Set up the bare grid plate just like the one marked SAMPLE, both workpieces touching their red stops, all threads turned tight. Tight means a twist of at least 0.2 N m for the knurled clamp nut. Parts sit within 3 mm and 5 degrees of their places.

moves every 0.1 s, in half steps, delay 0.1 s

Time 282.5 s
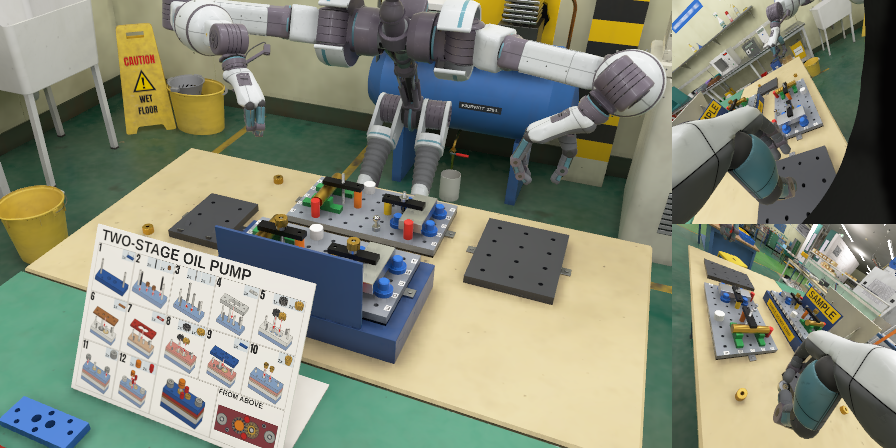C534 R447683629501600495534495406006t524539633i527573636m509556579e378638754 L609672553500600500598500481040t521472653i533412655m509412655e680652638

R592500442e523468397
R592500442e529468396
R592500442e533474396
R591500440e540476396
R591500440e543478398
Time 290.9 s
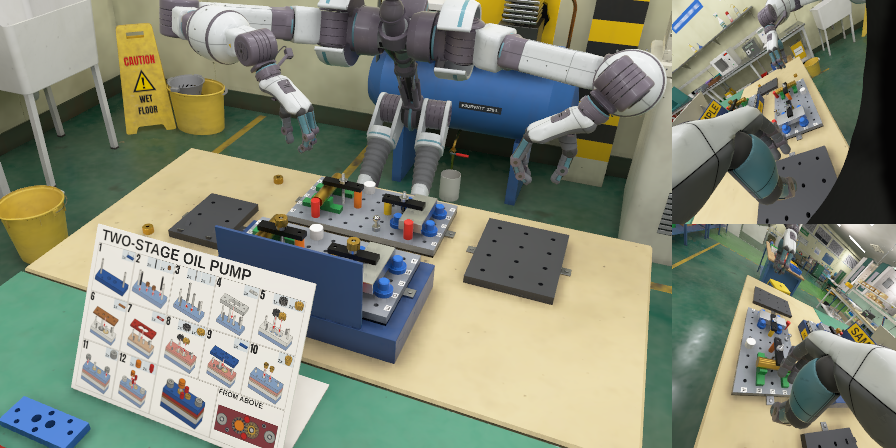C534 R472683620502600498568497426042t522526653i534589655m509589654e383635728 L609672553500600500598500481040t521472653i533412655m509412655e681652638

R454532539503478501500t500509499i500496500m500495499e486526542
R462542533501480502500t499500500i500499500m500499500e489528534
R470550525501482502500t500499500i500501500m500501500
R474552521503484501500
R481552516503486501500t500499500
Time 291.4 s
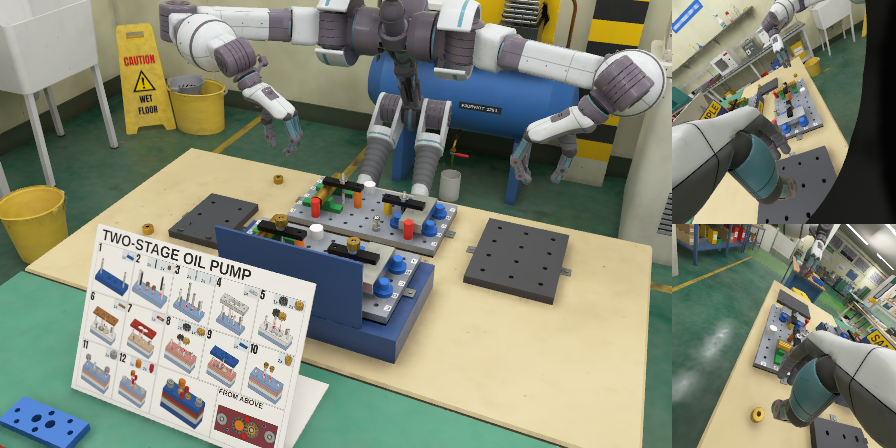C534 R461692629501600498581498441037t521529653i534587655m509586654e379642739 L609672553500600500598500481040t521472653i533412655m509412655e681652638

R487552510501488502500
R494548505501490502500
R499544503e499510498
R501536502500498500500e501506497
R501534502e500506500
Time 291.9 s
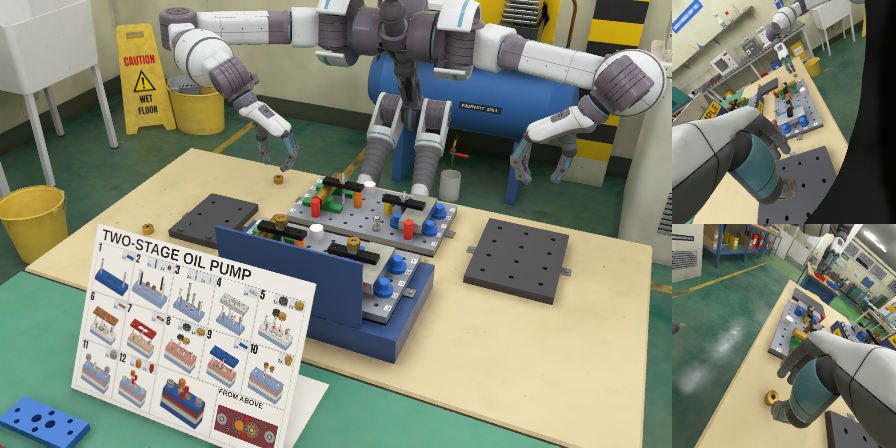C534 R458705632500600499586499449039t521528653i534588655m509587654e379648740 L609672553500600500598500481040t521472653i533412655m509412655e681652638

R500524500
R500512500
hold
hold
R500500500
R499510498
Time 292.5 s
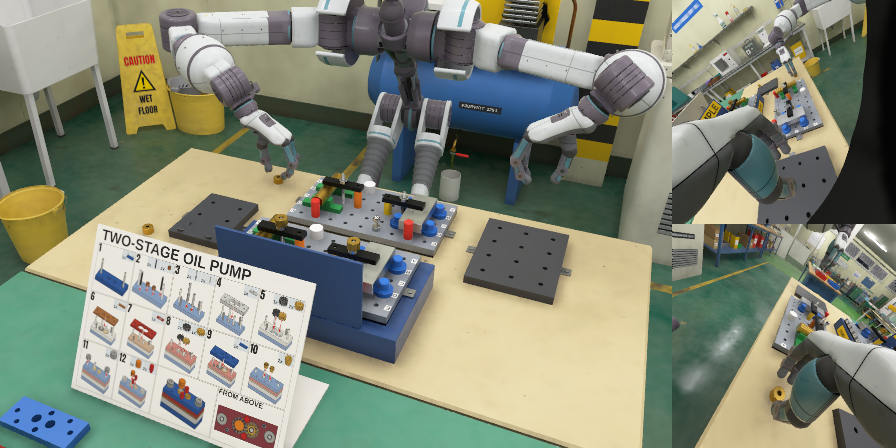C534 R458710632500600499586499449039t521528653i534588655m509587654e379649740 L609672553500600500598500481040t521472653i533412655m509412655e681651638

R498522496500498500500
R499526498
R500522500
hold
hold
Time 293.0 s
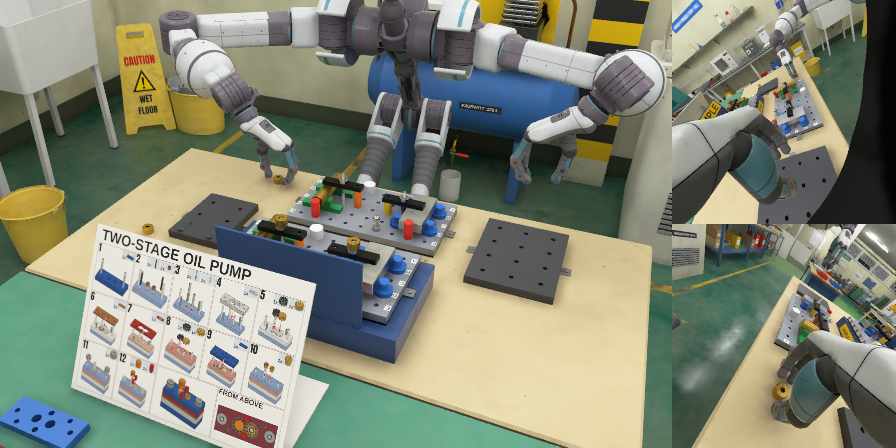C534 R458715631500600499587499450039t521528653i534588655m509587654e379651739 L609672553500600500598500481040t521472653i533412655m509412655e681651638

hold
hold
Rt500501500i500498500m500499500
Rt500505500i500495500m500495500
hold
Rt500504500i500495500m500495500
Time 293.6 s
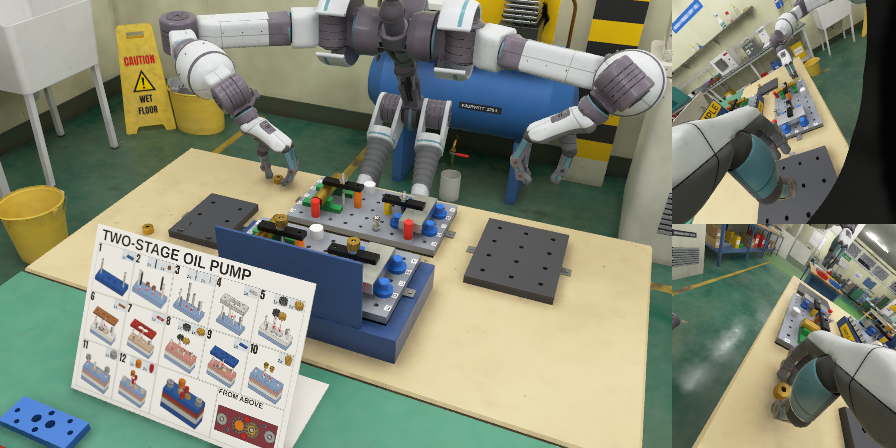C534 R458715631500600499587499450036t522530653i534586655m509586654e379651739 L609672553500600500598500481040t521472653i533412655m509412655e681651638

Rt500504500i500495500m500495500
Ri500495500m500495500
Rt500504500i500495500m500495500
Rt500504500i500495500m500495500
Rt500504500i500495500m500495500
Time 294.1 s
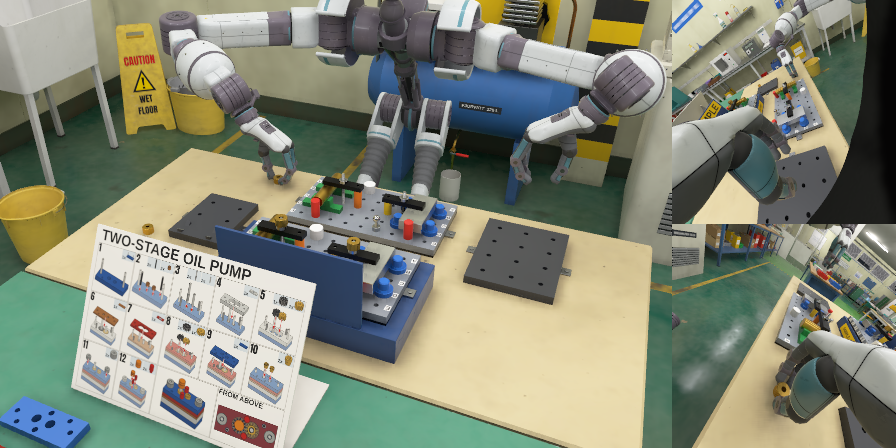C534 R458715631500600499587499450021t522536653i534577655m509577654e379651739 L609672553500600500598500481040t521472653i533412655m509412655e681651638

Rt500503499i500498499m500498499
R500502500t501512496i499495498m500495497
Rt502521493i498491496m499492495
R500498500t502523493i498490497m499491496
R500486500i498489496m499490496
R502470499
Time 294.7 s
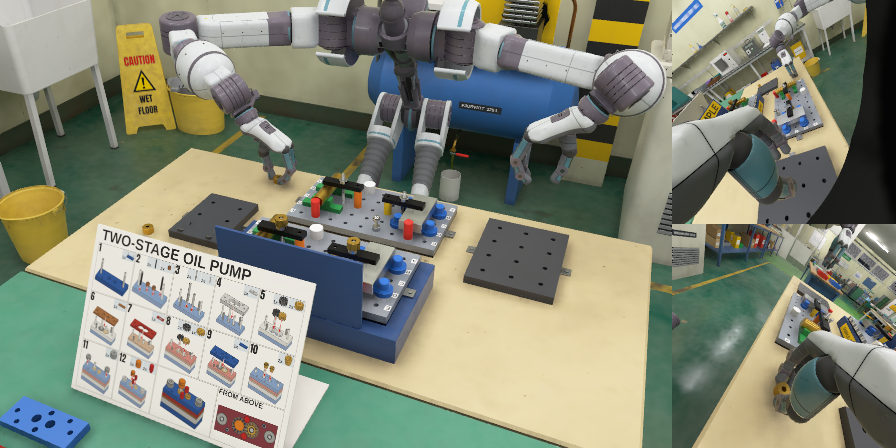C534 R458715631500600499587499450016t522539652i534576654m509575654e379651739 L609672553500600500598500481040t521472653i533412655m509412655e681651638

R502452499500496500500
R503440496500492500500e504474489
R507424492500488500500
R516412486500486500500
R529410478503482501500
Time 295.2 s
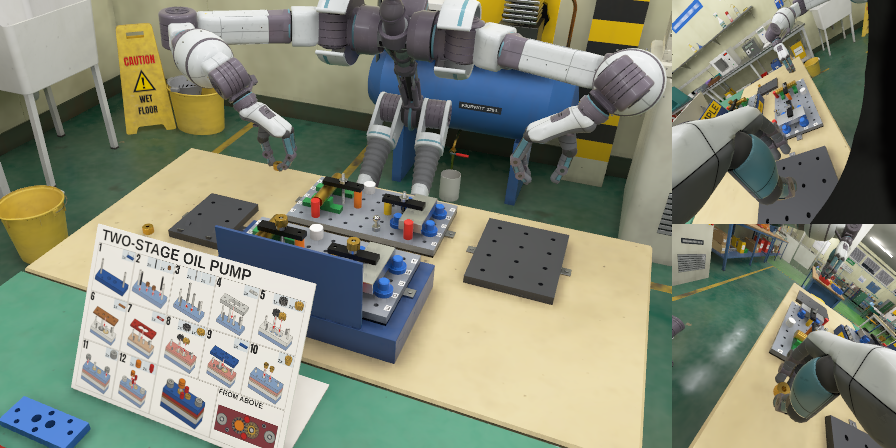C534 R459702631500600498589499455016t522539653i534575654m508575654e379646738 L609672553500600500598500481040t521472653i533412655m509412655e681651638

R541410465503480501500e521464431 Le499500498
R555424452500478500500e528462414
R568440442500476500500e539468398
R577464438500476500500e546480390
R581478433500476500500e552486390
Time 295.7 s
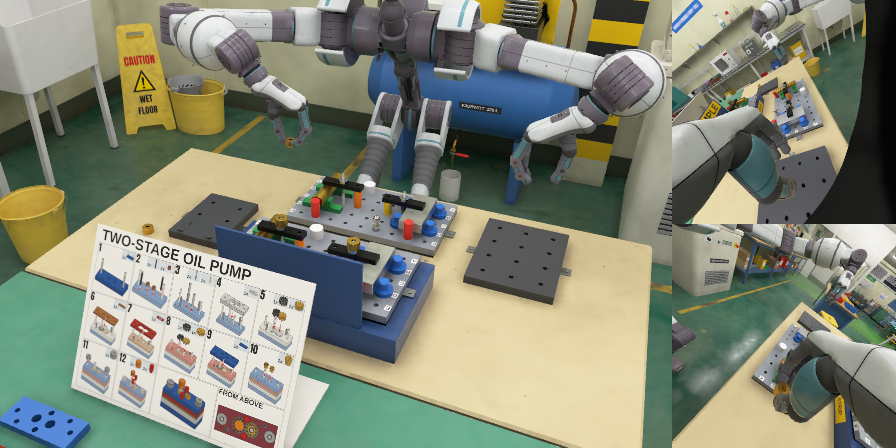C534 R471681621500600499596499472016t522539653i534575654m508575654e385638719 L609672553500600500598500481040t521472653i533412655m509412655e681652638

R583494432500478500500e558494392
R583498432500480500500e562496396
R580502434500482500500e563496407
R573506439498484501500e562498416
R562512449497486499500e553504433
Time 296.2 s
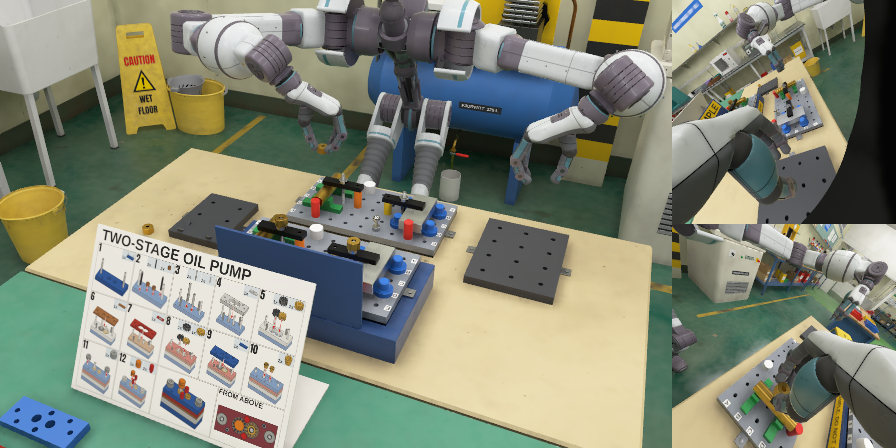C534 R492679603500600500600500491016t522539653i534575654m508575654e400636691 L609672553500600500598500481040t521472653i533412655m509412655e680652638

R548524462497490499500
R527532478t500521493
R510534493500498500500
R500522500
hold
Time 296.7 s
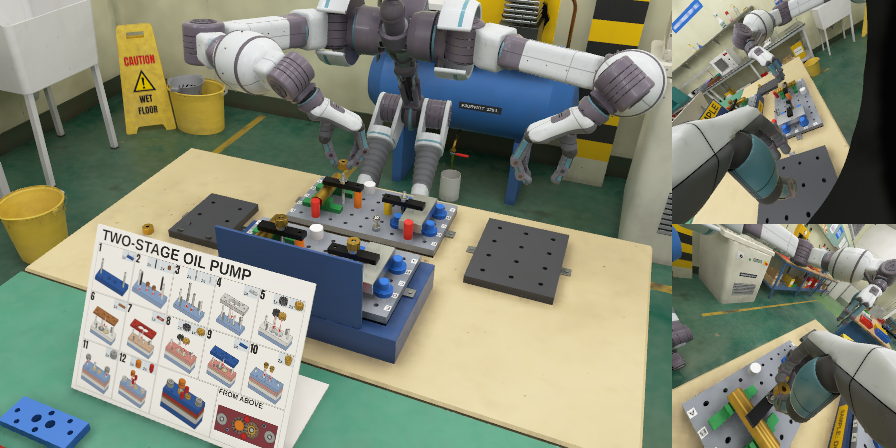C534 R502685594500600500600500499016t521539652i534575654m508575654e409639679 L609672553500600500598500481040t521472653i533412655m509412655e681651638

hold
hold
R499504498
R499508498
R499510498
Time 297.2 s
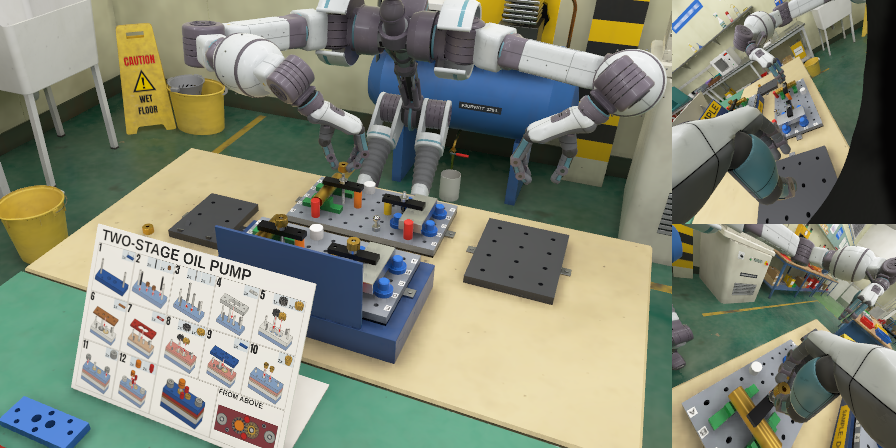C534 R502686594501600500600499499016t521539652i534575654m508575654e409640679 L609672553500600500598500481040t521472653i533412655m509412655e681651638

R500508500
R500508500498508501500
R500508500500516500500e490494511
R501508502500524500500e486484518
R501510502500530500500
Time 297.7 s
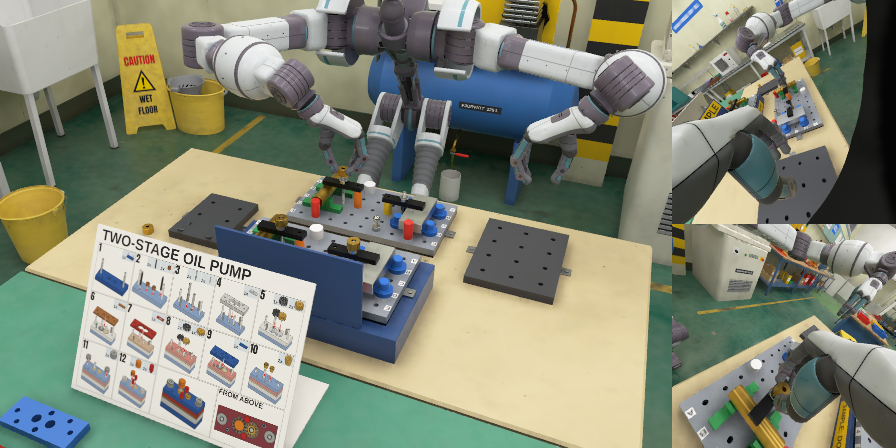C534 R502688594500600499600500494016t521539652i534575654m508575654e408641680 L609672553500600500598500481040t521472653i533412655m509412655e681651638

R500508500497534499500
R500510500499538498500
R500506500500538500500e483474525
R500504500500538500500
R500502500498536501500t503521493
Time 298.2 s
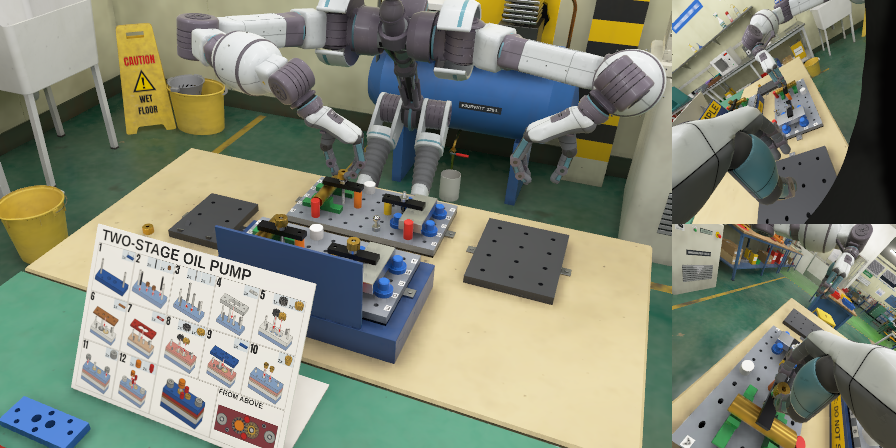C534 R502691594500600500593500463016t521539652i534575654m508575654e404636686 L609672553500600500598500481040t521472653i533412655m509412655e680652638

R500502500498534501500
R502502499498532501500e498464514
R501502497500528500500
R501502497500516500500
hold
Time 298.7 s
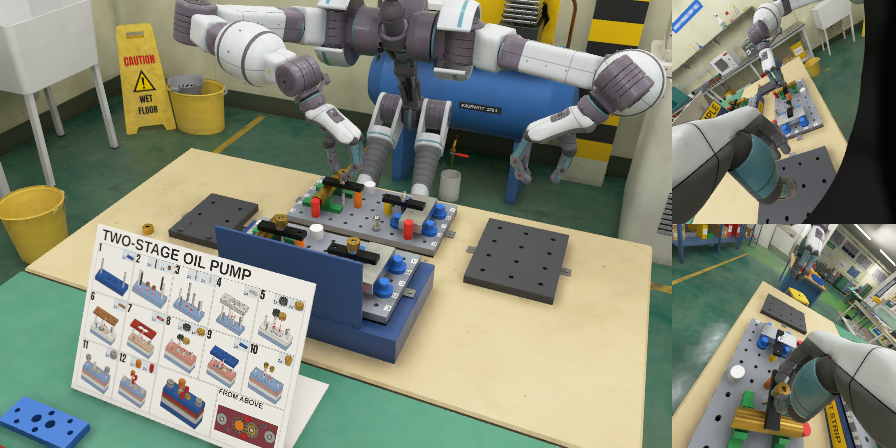C534 R503691594500600499578499437016t521539652i534575654m508574654e403628690 L609672553500600500598500481040t521472653i533412655m509412655e680652638

hold
hold
R506506495500500500500t503516496i498492498m500494498
R511510490t501506499i499497499m500498499
R512510488t500501500i500501500m500501500
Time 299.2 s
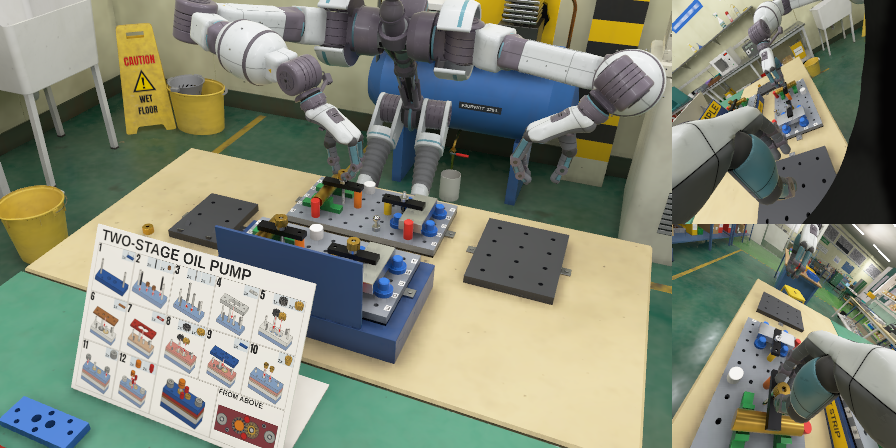C534 R503691594500600499576499435016t520538653i534574654m508574653e403627690 L609672553500600500598500481040t521472653i533412655m509412655e680652638

R516510486t500502499i501502500
R524508491500496500500t500503499i501503501m500503501
R534504497500492500500i500503500m500503500e516496482
R539504499500490500500t502508498i500504500m500504500
R541502494499490498500t504509498i500508500m500508500
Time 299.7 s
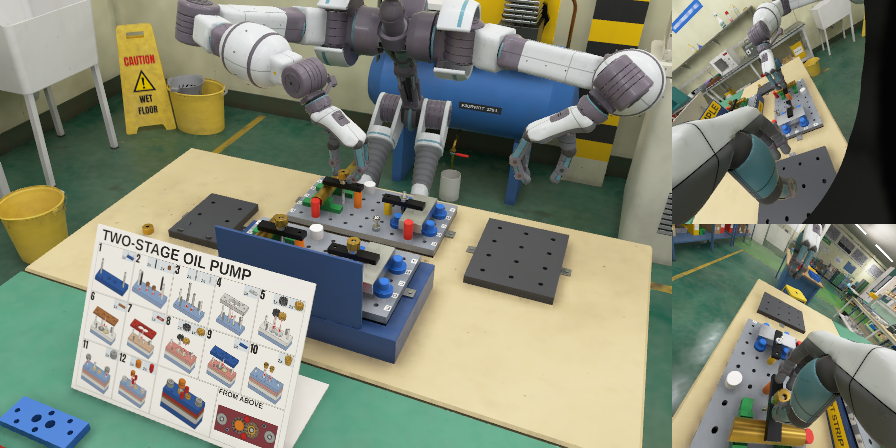C534 R506692593500600500577500437032t518524654i534576654m508576654e405627687 L609672553500600500598500481040t521472653i533412655m509412655e680652638

R538502482499488498500t504513498i500508501m500509501
R529500467497488499500t500515498
R507502459498488501500t496512498
R487502462500490500500t495506499i500501500
R470502479500490500500t497498500m501501500e496518497
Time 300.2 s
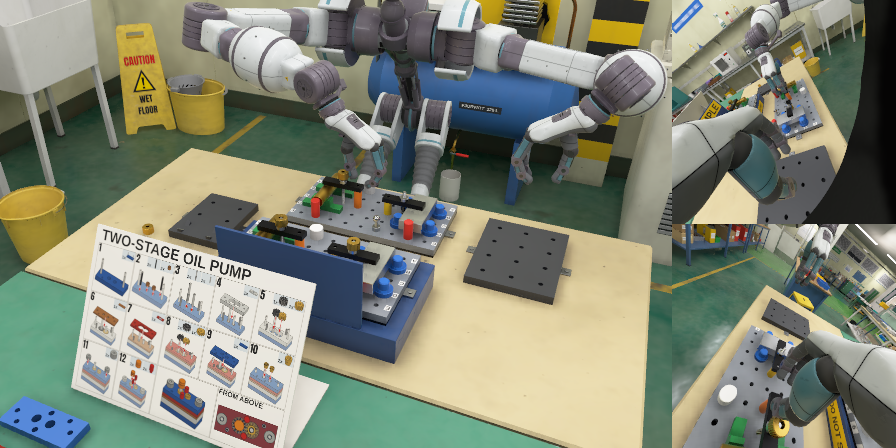C534 R514692588500600499583500444031t524534652i534585655m508585654e410630680 L610672553500600500598500481040t521472653i533412655m509412655e681652638

R463500495499490498500t499496501e485516511
R467498513500490500500t500495501e479508521
R476502529500490500500t501493501
R490500536500490500500t501494501
R503502536502492499500t504494501
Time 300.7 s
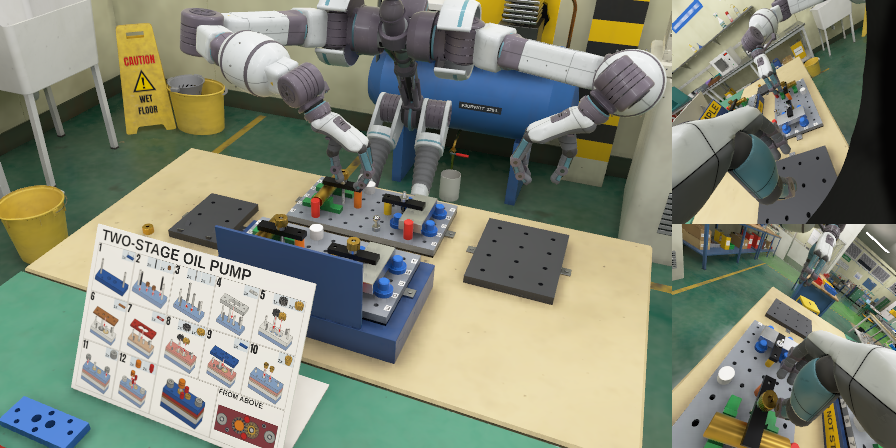C534 R506692587500600499587499450032t519534652i534586655m509586654e407633683 L609672553500600500598500481040t521472653i533412655m509412655e681651638

R517500532502492499500t506497501
R525500526500492500500t508501501
R534500515500490500500t508505500
R537500505500490500500t506509500e518494481
R535500490502490499500t503512499
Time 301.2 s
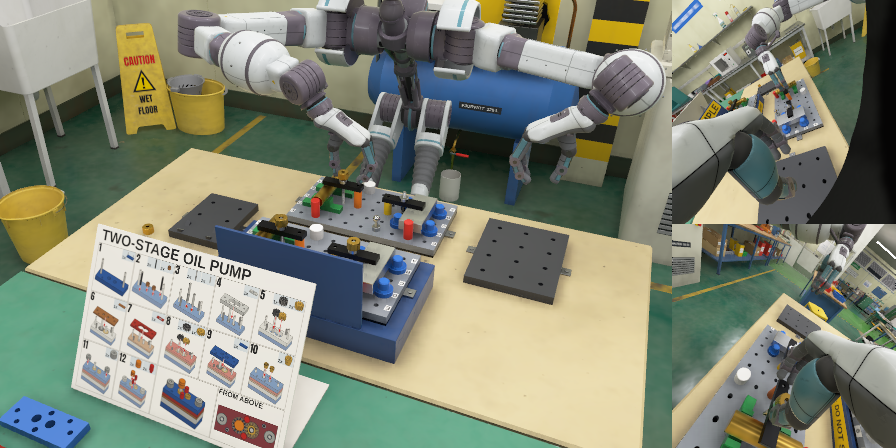C534 R508692594500600498590499457045t521520654i534586655m509586654e406635684 L609672553500600500598500481040t521472653i533412655m509412655e680651638

R531500477500492500500t498513499
R517502466500490500500t495511498
R497500461500490500500t493506499
R477502469500490500500t493501499
R465502486500492500500t495498500
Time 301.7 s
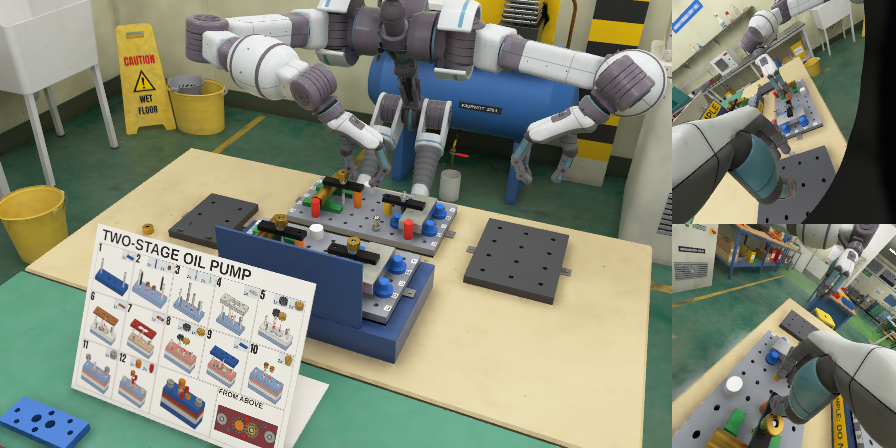C534 R514692589500600499594500466031t525535653i534586655m509586654e412636677 L610672553500600500598500481040t521472653i533412655m509412655e681652638

R463500506500492500500t497497500e484510514
R469498523500490500500t499495501e479506521
R484500532500490500500t501495501e481504520
R496502535500490500500t504495501e485502516
R509500533500492500500t507496501e493500508
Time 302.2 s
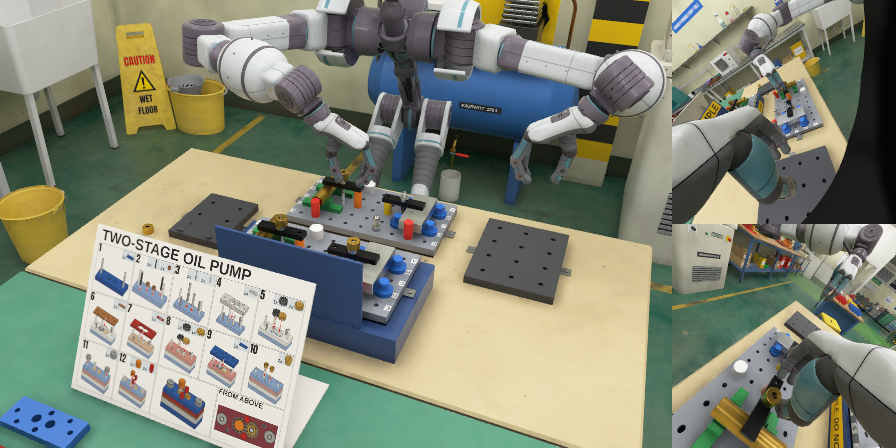C534 R506693590500600499597499474034t515532652i534586655m509586654e408639680 L609672553500600500598500481040t521472653i533412655m509412655e681652638

R521500530502492499500t509500501e500500500
R530500521502492499500t509504500
R535500514500490500500t508509499
R540502501500490500500t504512499
R537500485500490500500t500513498
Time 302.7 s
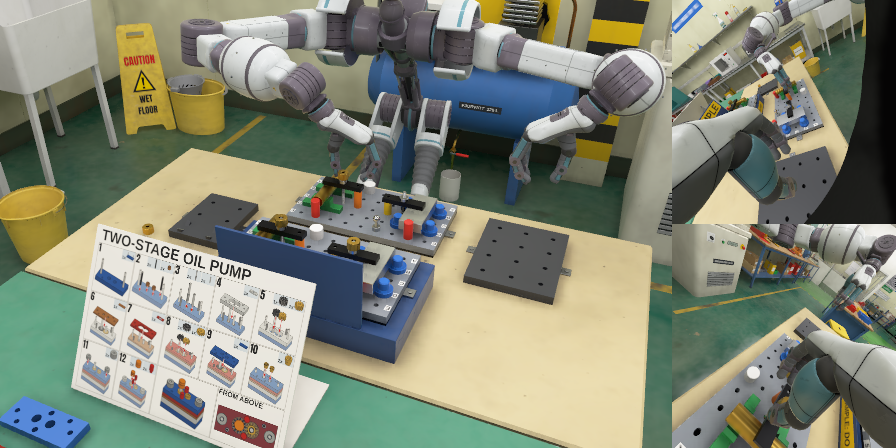C534 R510693596500600499598499482045t525521654i534586655m509586654e408640681 L609672553500600500598500481040t521472653i533412655m509412655e680651638

R523500469500492500500t496511499
R506502462500490500500t494507499e529504471
R486502465502490499500t494502500
R468502475500490500500t494498500
R463500495500492500500t497494501
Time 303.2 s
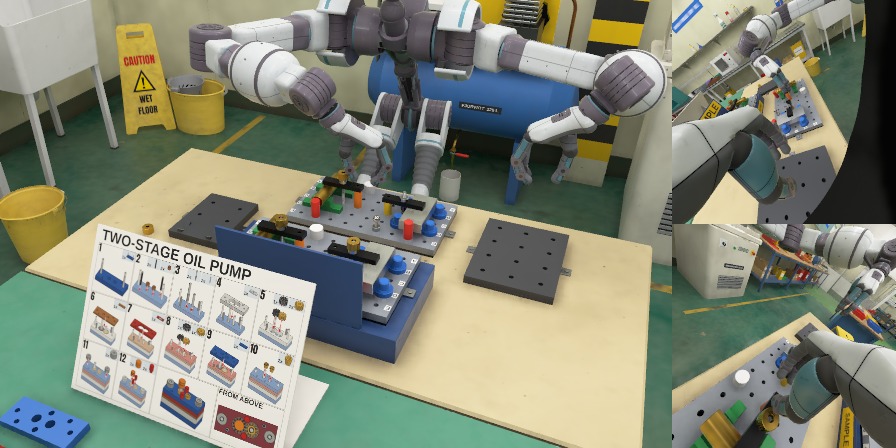C534 R515693591500600499599500490029t525537652i534586655m509586654e415641673 L610672553500600500598500481040t521472653i533412655m509412655e681652638

R467500513500492500500t498493501
R477500526500490500500t500493501
R488500532500492500500t503493501e483498517
R498500523t506495501
R501500513501498502500t508500500
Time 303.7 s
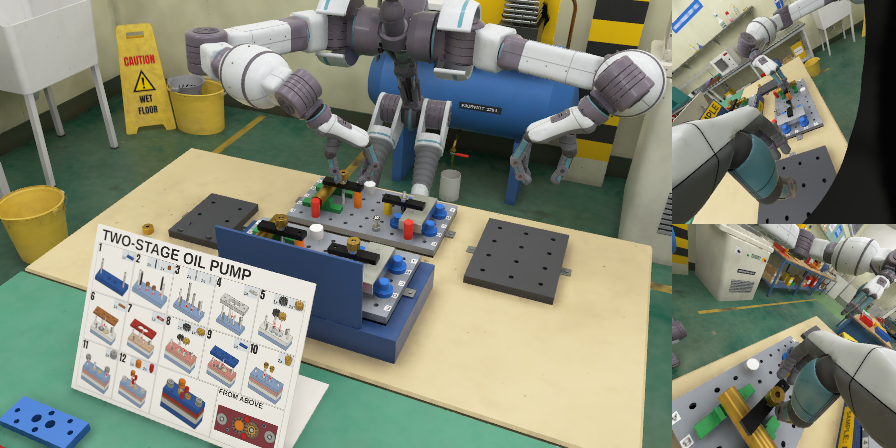C534 R507693592501600499600499498036t515529653i534586655m509586654e411644677 L609672553500600500598500481040t521472653i533412655m509412655e681652638

Rt508503500
Rt506505500
Rt505507500
Rt504508499
R504500505t504509499
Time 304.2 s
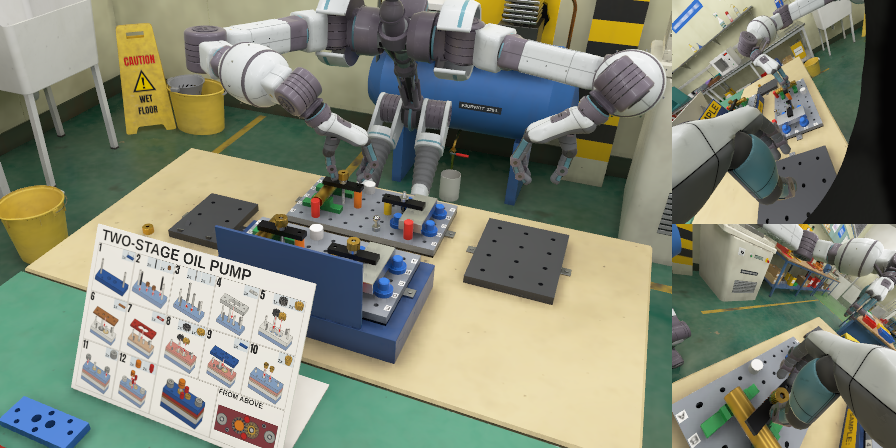C534 R506693594500600499600500500042t521524654i534586655m509586654e411643677 L609672553500600500598500481040t521472653i533412655m509412655e680652638

R510500513t504510499
R517498523t503510499
R526498523t503512498
R534498517t501513498
R540500501t498513498
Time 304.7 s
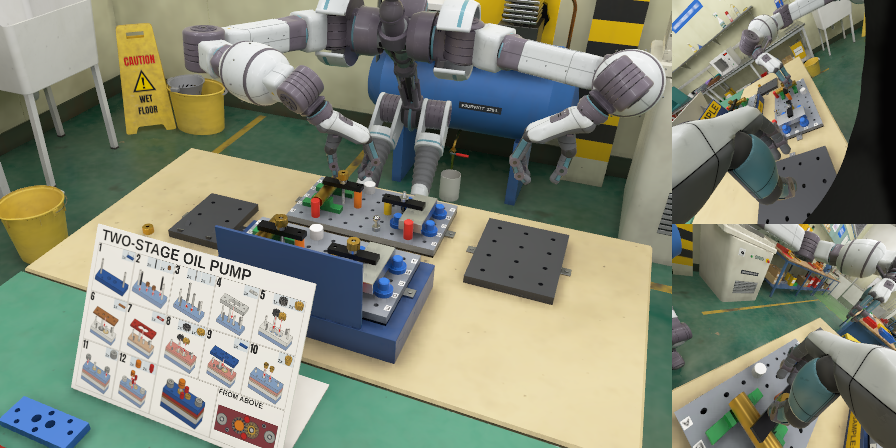C534 R508693597500600499600500499041t526525654i534586655m509586654e410643678 L609672553500600500598500481040t521472653i533412655m509412655e680652638

R540500486t496510498e523494478
R528502469t494505499e528496474
R510502460t495500500e525498477
R488502464t498494501
R472498473t499492501
